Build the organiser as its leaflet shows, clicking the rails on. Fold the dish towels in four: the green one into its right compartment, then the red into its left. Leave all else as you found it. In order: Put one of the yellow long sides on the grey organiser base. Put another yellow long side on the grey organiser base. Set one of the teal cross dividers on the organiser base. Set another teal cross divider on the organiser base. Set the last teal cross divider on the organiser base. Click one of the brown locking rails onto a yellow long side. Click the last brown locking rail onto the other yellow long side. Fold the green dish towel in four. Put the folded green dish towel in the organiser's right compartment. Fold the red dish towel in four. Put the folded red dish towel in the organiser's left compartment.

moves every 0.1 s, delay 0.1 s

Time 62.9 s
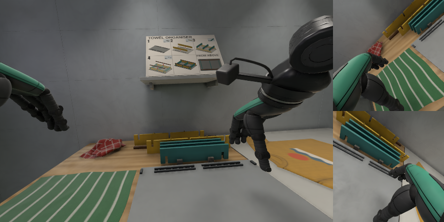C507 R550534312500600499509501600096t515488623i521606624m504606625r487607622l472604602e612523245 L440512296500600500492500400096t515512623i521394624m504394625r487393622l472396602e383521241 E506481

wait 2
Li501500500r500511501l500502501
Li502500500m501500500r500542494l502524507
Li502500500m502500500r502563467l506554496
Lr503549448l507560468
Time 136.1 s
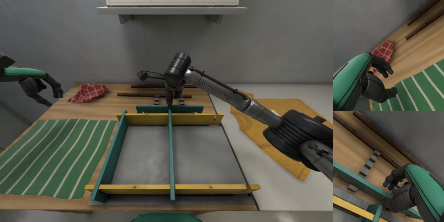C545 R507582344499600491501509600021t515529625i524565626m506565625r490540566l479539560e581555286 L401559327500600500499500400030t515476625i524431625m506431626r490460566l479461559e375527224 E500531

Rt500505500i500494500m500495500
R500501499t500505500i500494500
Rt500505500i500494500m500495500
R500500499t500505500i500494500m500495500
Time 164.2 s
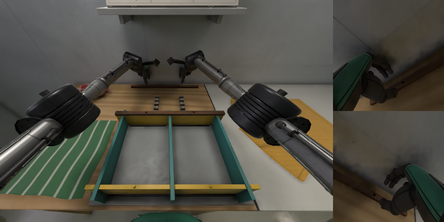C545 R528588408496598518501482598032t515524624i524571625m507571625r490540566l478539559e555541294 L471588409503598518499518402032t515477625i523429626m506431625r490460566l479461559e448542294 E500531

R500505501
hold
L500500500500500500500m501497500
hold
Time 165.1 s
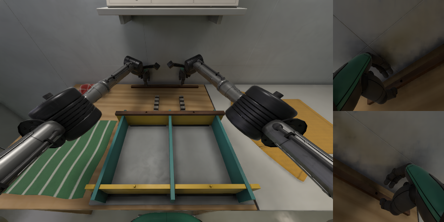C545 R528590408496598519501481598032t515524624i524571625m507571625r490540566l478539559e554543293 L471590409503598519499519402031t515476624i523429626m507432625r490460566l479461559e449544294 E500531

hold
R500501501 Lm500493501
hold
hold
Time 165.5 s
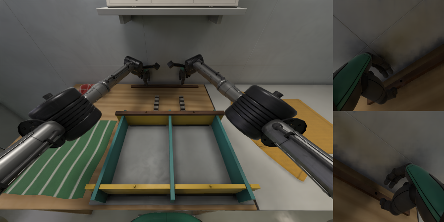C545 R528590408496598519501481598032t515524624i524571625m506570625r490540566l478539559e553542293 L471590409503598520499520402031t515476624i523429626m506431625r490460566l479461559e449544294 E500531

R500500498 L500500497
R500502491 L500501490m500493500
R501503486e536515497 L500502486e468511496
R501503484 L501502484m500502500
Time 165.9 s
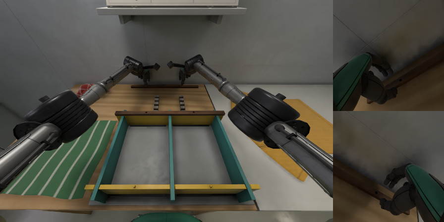C545 R528590406496598519501481598032t515524624i524571625m506571625r490540566l478539559e558545293 L471591407503598519499519402034t515476624i523429626m506425626r490460566l479461559e444546293 E500531

R500501488 L501501488m500505500
L500500494
hold
Lm500501500
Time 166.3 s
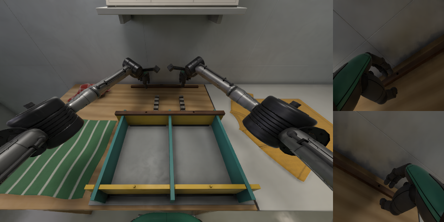C545 R528591402496598519501481598032t515524624i524571625m506571625r490540566l478539559e567548292 L471591403503598519499519402032t515476624i523429626m506428625r490460566l479461559e436549291 E500531

hold
hold
R500498499
hold
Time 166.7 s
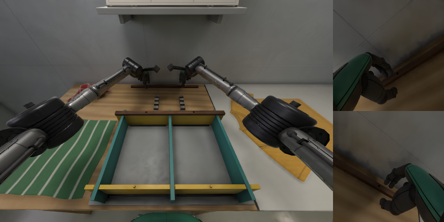C545 R528591402496598519501481598032t515524624i524571625m506571625r490540566l478539559e567548292 L471591403503598519499519402032t515476624i523429626m506429625r490460566l479461559e436548291 E500531

R500499499
hold
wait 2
B503499501
B508497502
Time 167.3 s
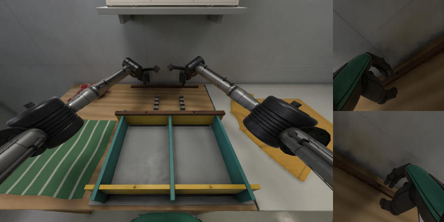C545 R528591402496598519501481598032t515524624i524571625m506571625r490540566l478539559e567548292 L471591403503598519499519402032t515476624i523429626m506429625r490460566l479461559e436548291 E500531

B511496503
B508497502
hold
hold
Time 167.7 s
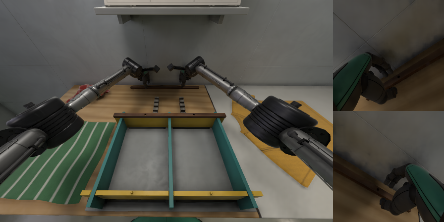C545 R528592401496598519501482598032t515524624i524571625m506571625r490540566l478539559e567548291 L471592402503598519499519402032t515476624i523429626m506429625r490460566l479461559e435548290 E500531

R499495497
hold
hold
hold
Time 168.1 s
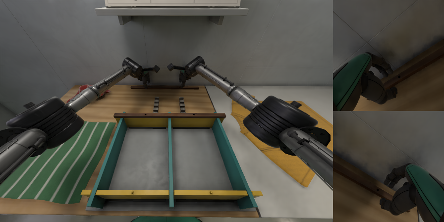C545 R528591402496598519501481598032t515524624i524571625m506571625r490540566l478539559e567548292 L471591403503598519499519402032t515476624i523429626m506429625r490460566l479461559e436549292 E500531

hold
hold
R501505501 L500505500
R502512502 L500511502
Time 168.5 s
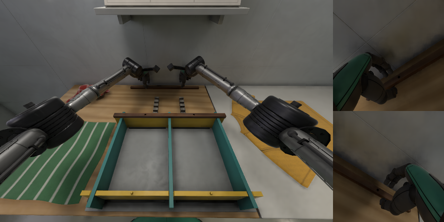C545 R528591402496598519501481598032t515524624i524571625m506571625r490540566l478539559e567548292 L471591403503598519499519402032t515476624i523429626m506429625r490460566l479461559e436548291 E500531

R502516503 L500515503
R501514503 L500512502
R500509501 L499507501
L500502500
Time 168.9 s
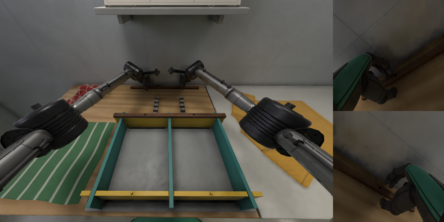C545 R529596403496598519501481598032t515524624i524571625m506571625r490540566l478539559e564550291 L471596403503598519499519402032t515476624i523429626m506429625r490460566l479461559e438550291 E500531

hold
R501499500
hold
hold
hold
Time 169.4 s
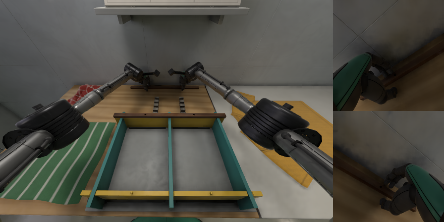C545 R529597403496598519501481598032t515524624i524571625m506571625r490540566l478539559e564550291 L471597404503598519499519402032t515476624i523429626m506429625r490460566l479461559e439550291 E500531

R500500500
R500501497 L500500496
R500501491 L500500491m500501500
R500501486 L499500486
R500500485 L500501484
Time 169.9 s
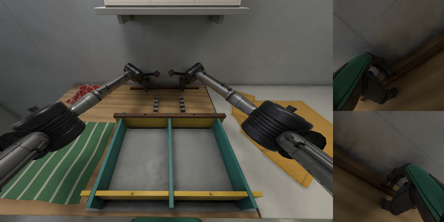C545 R529598401496598519501481598032t515524624i524571625m506571625r490540566l478539559e567551291 L471597401503598519499519402032t515476624i524429626m506429625r490460566l479461559e436551291 E500531

R500501485 L500501484
R500501485 L500500485
R500501488 L499500489i501501499
L499500494
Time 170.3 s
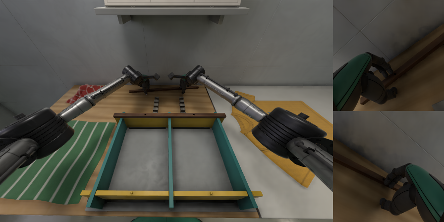C545 R529598395496598519501481598032t515524624i524571625m506571625r490540566l478539559e575555288 L471597395502598519499519402032t515476624i524429626m506430625r490460566l479461559e428554288 E500531

hold
R500500500500501500500
Li499500500
R500500499500500500500 Lm501500500
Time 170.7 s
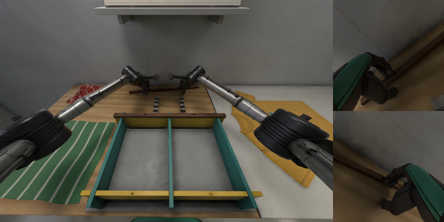C545 R529598394496598519502481598032t515524624i524571625m506571625r490540566l478539559e576555288 L471597394503598519499519402032t515476624i524430625m506430625r490460566l479461559e426554287 E500531

Li499500501
hold
R500496504
R500490510
R499489517 Lm499500500
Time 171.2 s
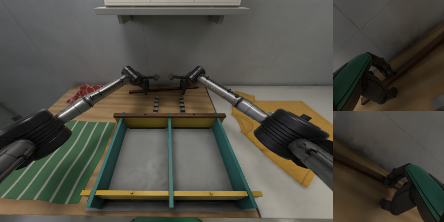C545 R529598394496598519502481598032t515524624i524571625m506571625r490540566l478539559e576555288 L470597394503598519499519402032t515476624i523430626m507429625r490460566l479461559e426554287 E500531

R499494523 Li501499500
R500503521
R500511513
R500512505
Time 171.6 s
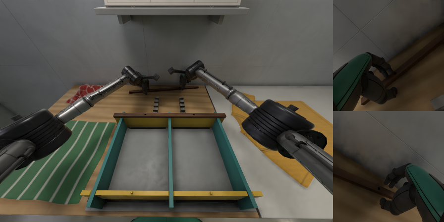C545 R529596402496598519502481598032t515524624i524571625m506571625r490540566l478539559e566550291 L471597394503598519499519402032t515476624i524430625m506429625r490460566l479461559e427554287 E500531

R500507502
hold
hold
Lm500501500
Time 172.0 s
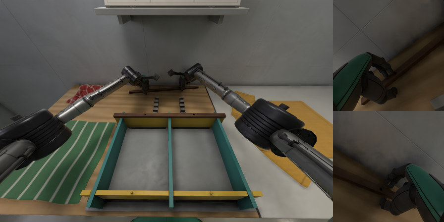C545 R529599404496598519502481598032t515523624i524571625m506571625r490540566l478539559e562550292 L470597394503598519499519402032t515476624i524429625m506429625r490460566l479461559e426555287 E500531

Rt500500501
hold
R500502500t500499501 Li499500499
R501502499
R501502495 Li499500500
R501502490
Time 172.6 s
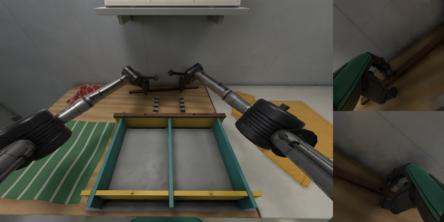C545 R529598403496598519502481598031t515524625i524571625m506571625r490540566l478539559e563550292 L471597394503598519499519402032t515476624i523430625m506429625r490460566l479461559e427555287 E500531

R500502487t500497500 Li501500500
R500502486 Li501500500
R500502487m500499500
R500502487t500497500 Li500500501
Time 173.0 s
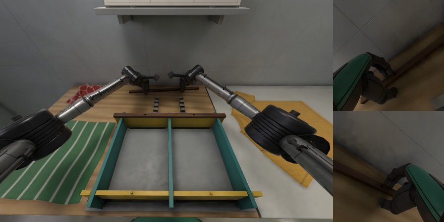C545 R529598398496598520502480598032t515524624i524571625m506572625r490540566l478539559e570554290 L470597394503598519499519402032t515476624i524430625m506430625r490460566l479461559e426554287 E500531

Rm500498500
R500502496t499497500
hold
hold
R500495501497499500500 L501494502498500499500t500501501i500499500m501499501
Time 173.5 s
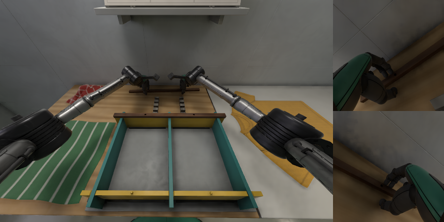C545 R529598396496598520502480598034t515522624i524571625m507572626r490540566l478539559e574555288 L471597394503598519499519402032t515476624i524430626m506430625r490460566l479461559e427554287 E500531

R500489505494498500500t500496500i500502500m499500499 L501488505495499499500t500503500i500497499m501497500
R500486510491497500500t500498500 L500487509491497500500t500503500m500497500
R500489512488496500500m500503500 L500491511489496500500i500498500
R500493509490497500500t500501500 L501495508490497500500
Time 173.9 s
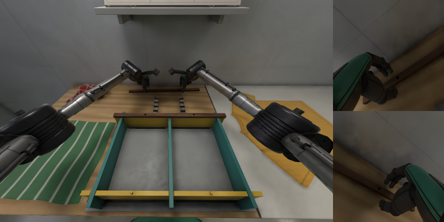C545 R529595398496599512499488599037t515519624i524572625m506571625r490540566l478539559e569551291 L471594396503599512501512401036t515479624i524428625m507427625r490460566l479461559e431551290 E500531

R499497503495498500500
hold
R501499500500500499500
hold
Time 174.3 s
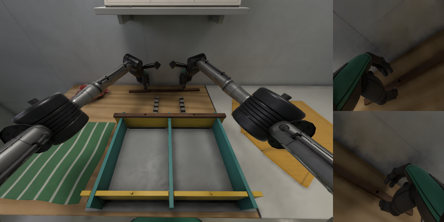C545 R529594399495600502496497600038t515520624i524573625m506573625r490540566l478539559e558544293 L471593398503600503504503400038t515480624i524427625m506427625r490460566l479461559e439546292 E500531

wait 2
L500500500
hold
R500500500
hold
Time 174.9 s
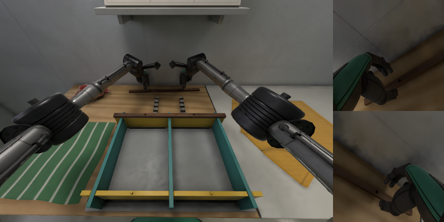C545 R529594400496600502496497600038t515520624i524573625m506573625r490540566l478539559e558543293 L471593398503600503504503400038t515480624i524427625m506427625r490460566l479461559e439546292 E500531

hold
hold
R500504499 L500505499500499500500
R500509499501500501500 L500511498
R500514499 L500516498
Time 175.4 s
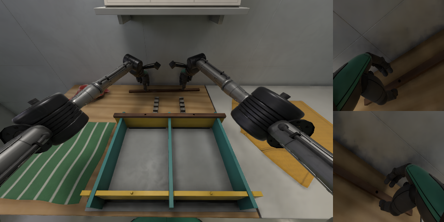C545 R529594400496600503496497600038t515520624i524573625m506573625r490540566l478539559e558544293 L471593398503600503504503400038t515480624i524427625m506427625r490460566l479461559e439547292 E500531

R500514499 L500514499
R499509500 L500509499
L500503499500500501500
hold
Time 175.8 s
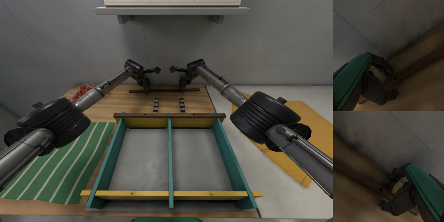C545 R529599400495600503496496600038t515520624i524573625m506573625r490540566l478539559e558546293 L471598397503600503505503400038t515479624i524427625m506427625r490460566l479461559e440549292 E500531

Rt500503500i500498500m500498500 Lt500498501i500503500m500503500
R500500500t500505500i500496500m500495500 Lt500496500i500505500m500505500
Rt500505500 Lt500495500i500505500m500505500
Rt500504500i500496500m500495500 Lt500495500i500505500m500505500
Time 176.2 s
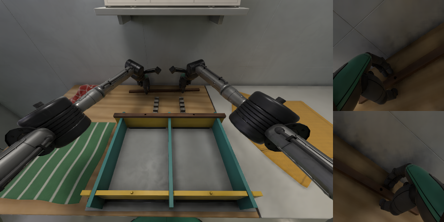C545 R529599400495600503496496600033t515523624i524571625m506571625r490540566l478539559e557546293 L471598397503600503505503400034t515478625i524429625m506429625r490460566l479461559e440549292 E500531

Rt500504500i500496500m500495500 Lt500495500i500505500m500505500
Rt500504500i500496500m500495500 Lt500494500i500505500m500505500
Rt500504500i500496500m500495500 Lt500493500i500506500m500506500
Rt500504500i500496500m500495500 L499504501t500492500i500506500m500506500
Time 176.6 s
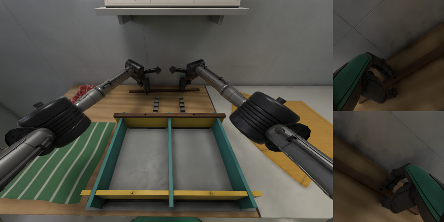C545 R529599400495600503496496600022t515528624i524566625m506565625r490540566l478539559e558546293 L471598397503600503505503400026t515477625i524436626m506436626r490460566l479461559e440549292 E500531

Rt500504500i500496500m500495500 Lt500492499i500506500m500506500
Rt500499500i500496500m500499500 Lt500491499i500506500m500506500
Rt500499500i500496501 Lt500491499i500506500m500506500
Ri500495500m500501499 Lt501491498i499503499m500503499
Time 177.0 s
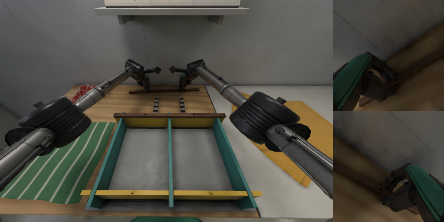C545 R529599400495600503496496600016t515530625i524561625m506561626r490540566l478539559e558546293 L471598397503600503505503400016t515473625i524442626m506443626r490460566l479461559e440549292 E500531

Rt501511497i499497498m500495498 Lt502481495i498507497m499506496r500500498l500499498
Rt502521493i498494496m500490496r500500497l501501498 Lt503472490i497511495m499510494r500500497l500500497
Rt503528490i498490496m499488495 Lt503470489i497512495m499511494r500500497l501500497
Rt503525491i498489496m499488495r500500497l501501497 Lt503470489i497514495m499513494r500500497l501499498
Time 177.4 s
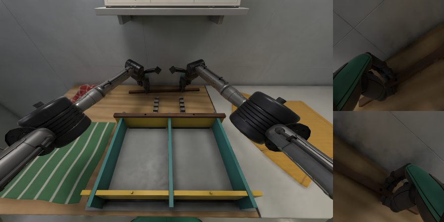C545 R529599400495600503496496600014t515531624i524560625m507560625r490540565l479539559e558546293 L471598397503600503505503400013t515472625i524444626m506444625r490460564l479461558e440549292 E500531

Rr500500497 Li498514494r500500497l501499498
Rr500500497l500500498 Li498514494m499513493r500500497l500500498
Rr500500497l500500498 Lr500500497l500500498
hold
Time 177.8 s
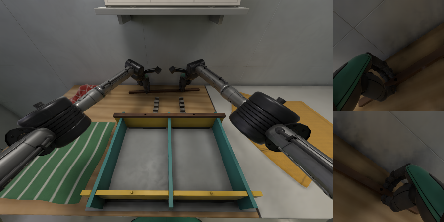C545 R529599400495600503496496600013t515532624i523560625m506560625r490540561l479540555e558546293 L471598397503600503505503400012t515471625i524444626m506444626r490460561l479460555e440549292 E500531

Rr500501497l500501498 Lr500499497l500499498
hold
hold
Rt502524491m499487494r499501498l500501498 Lr499499499l500499499
R499501501
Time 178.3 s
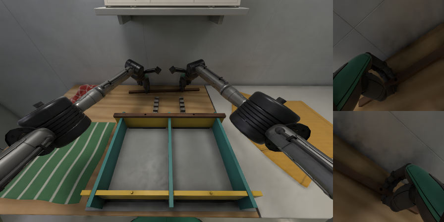C545 R529599400495600503496496600013t515532624i523560625m506560625r490541558l478541553e558546293 L471598397503600503505503400012t515471625i524444626m505444625r490459557l479459552e440549292 E500531

hold
Rr500502499 Lr500499499l500500499
hold
hold
R500490500 L499493500
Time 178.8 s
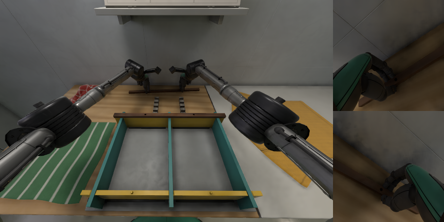C545 R529599400495600503496496600012t515532624i523560625m506560625r490543556l478542551e557546293 L471598397503600503505503400012t515471625i524444626m505444625r490458556l478458551e440549292 E500531

R500477500 L499481500
R501461500 L500463500
R501452498 L500452498
R501451490 L501451490
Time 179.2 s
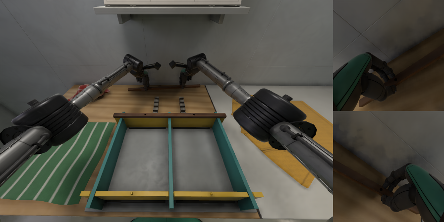C545 R529591399495600503496496600012t515532624i523560625m506560625r490543556l478542551e560544293 L471591397503600503505503400012t515471625i524444626m505444625r490458556l478458551e439546292 E500531

R502458481e532494498 L501458481e477489498
R503475468499501500500 L502475469499501500500e466499493
R504490457499501500500 L503490459e462508488
R505501450499501500500 L503501452499501500500e462514484
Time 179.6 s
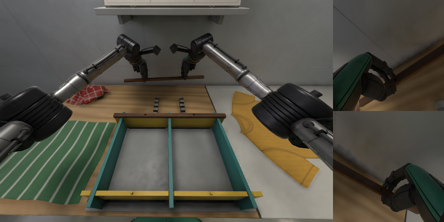C545 R530574393495600504496496600012t515532624i523560625m506560625r490543556l478542551e572542292 L471574390503600504504504400012t515471625i524444626m505444625r490458556l478458551e429542291 E500531

R505501447 L504500450e465511483
R505501446499501500500 L504501448499501500500
R505501446 L504502447498502500500
R505501447498501500500 L503501448
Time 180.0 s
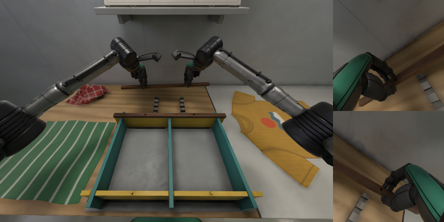C545 R531574371496600505498495600012t515532624i523560625m506560625r490543556l478542551e591549284 L473573370502600505503505400012t515471625i524444626m505444625r490458556l478458551e415547284 E500531

R505501447 L503501448
R505501447499501500500e527502479 L503500449499501500500e479502484
R505501447499501500500 L503501449t502471489i496514494r500499500e481500485
R505501447 L503501448498501500500
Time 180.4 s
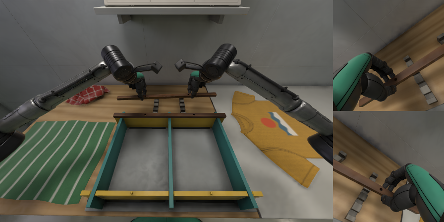C545 R533574350496600505499495600012t515532624i523560625m506560625r490543556l478542551e603552276 L475573349503600505502504400012t515471625i524444626m505444625r490458556l478458551e405550277 E500531

R506501448498501500500 L503501449498501500500
R505501455 L502500457
R504501466 L501501467
R503501481 L500501481
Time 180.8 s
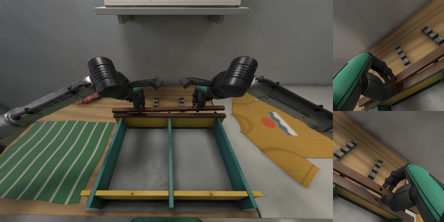C545 R534574329495600504500496600012t515532624i523560625m506560625r490543556l478542551e611552268 L477573329503600504500504400012t514471625i522443626m505444625r490457556l478458551e399550272 E500531

hold
L499501499
L499501500499500500500
hold
